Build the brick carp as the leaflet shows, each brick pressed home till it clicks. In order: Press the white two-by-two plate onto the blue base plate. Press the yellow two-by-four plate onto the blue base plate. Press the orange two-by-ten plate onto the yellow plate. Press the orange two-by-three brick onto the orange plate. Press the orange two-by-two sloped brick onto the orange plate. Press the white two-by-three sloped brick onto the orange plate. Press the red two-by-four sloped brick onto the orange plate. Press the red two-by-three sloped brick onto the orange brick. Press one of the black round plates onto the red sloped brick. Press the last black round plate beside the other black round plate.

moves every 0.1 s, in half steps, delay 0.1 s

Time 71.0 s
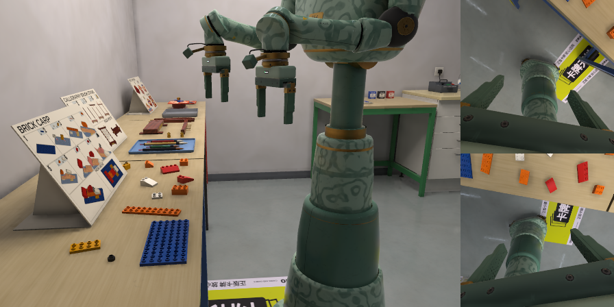C515 R487534529501600500455500590110e546486570 L525541469500600499456501590110e597486473

hold
Le501500481
Le500498451
L500498500e497496430
Le493492425
Le489486424
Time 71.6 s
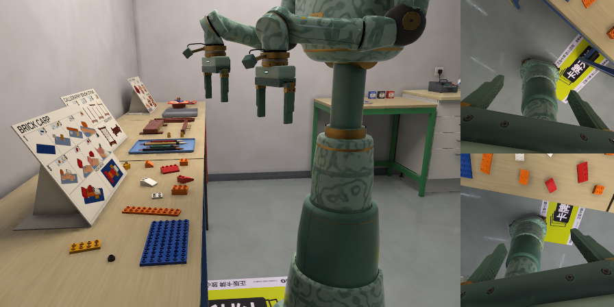C515 R487535529501600500455500590110e546486570 L525541469500600499455501590110e596485460

Le485480424
Le479474428
Le478474436
Re480500530
R500498500e460498555 L502500501
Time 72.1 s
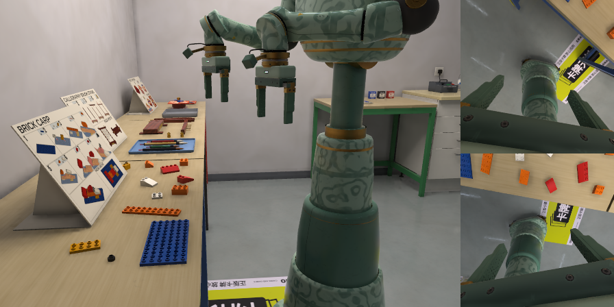C515 R487535529501600500455500590110e544486572 L525541469500600499455501590110e592480444

Re448492561
Re444486561
Re440480558
Re438474555
Re435468548
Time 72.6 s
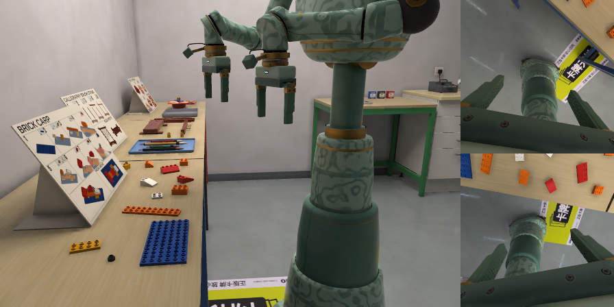C515 R487534529500600500455500589110e533483585 L525541470500600499455501590110e592480444

R502498501e436462543
R501490503498500499460e446466533 L505494493
R501470503498500499460e466476521 L511482481
R503450499498500499460e474482513 L520466460
R503438499501500498477e470480511 L530448438e531482444
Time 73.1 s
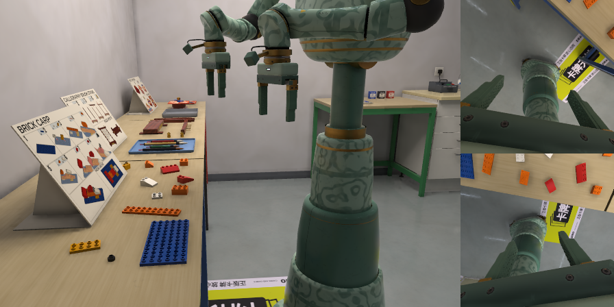C515 R487530529500600500455500589070e519475594 L526538467500600499456501590110e593479443

R501442498 L539436422
R498458499 L540426414
R500476500500500500500 L542428415
L540432421
L536440430
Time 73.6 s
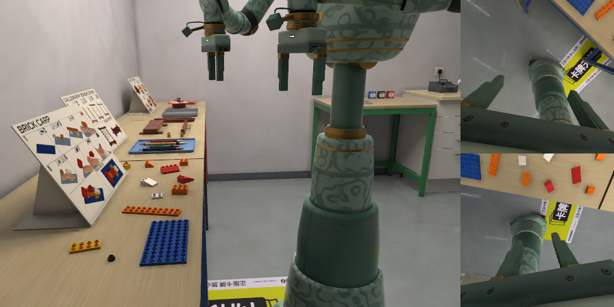C515 R487519529500600500455500589049e513471596 L538518443500600499455500589110e607469422

L528450442
L521464456
L514476473
L507486486
hold
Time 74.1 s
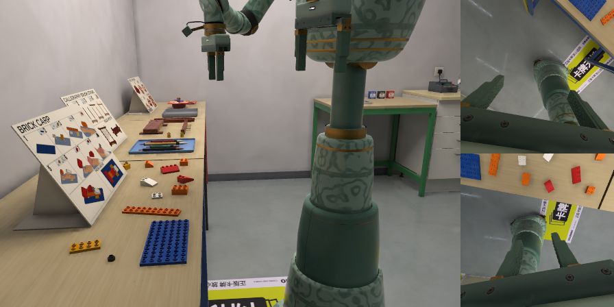C515 R487519529501600500455500589049e513471596 L543509433500600499455500589110e612462413

hold
hold
hold
B503501501
B506502502
B509502503
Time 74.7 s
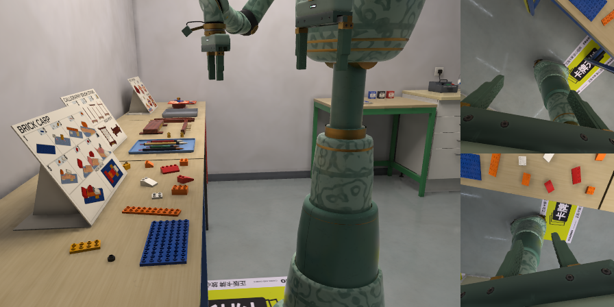C515 R487519528500600500455500589049e512471595 L543509432500600499455501589110e611461413

B512503504
B514504506
B517504507
B520505507
B522506508
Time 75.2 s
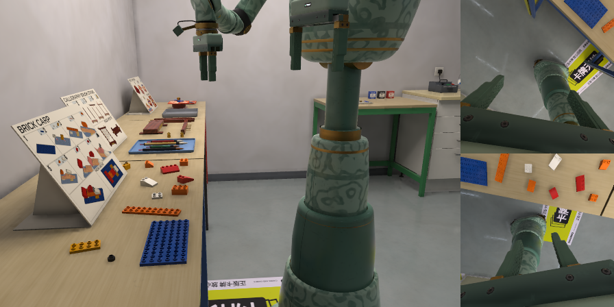C515 R480519520500600500453500588049e504471588 L538509425500600499453501588110e607461407

B525507509
B527507510
B528507510
B530508511
B530508511
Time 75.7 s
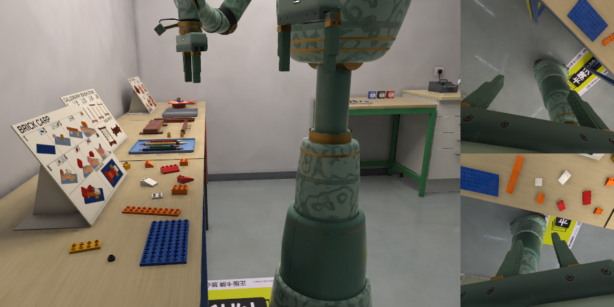C515 R469519506501600500450500586049e490471574 L530509413500600499450501586110e600461398

B531508512
B531508512
B532509511
B531508511
B530508511
